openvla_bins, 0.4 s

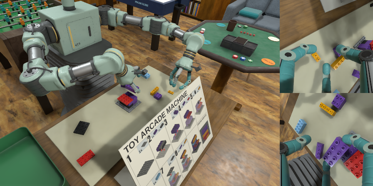R -29 -50 833, 31 28 91, -50 86 -9, 72, tips 0 -43 146, 38 23 147, -38 22 147. L 189 -44 887, -38 91 18, -42 1 -91, 46, tips 0 31 146, 27 -16 147, -27 -15 146. Base. Camera 656, 5 -72 -69

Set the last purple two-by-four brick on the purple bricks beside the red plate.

125 136 125 128 133 133 123 128 128 128 128 128 128 128 128 128 128 128 128 128 128 128 83 128 128 128 128 128 128 128 128 128 128 128 128
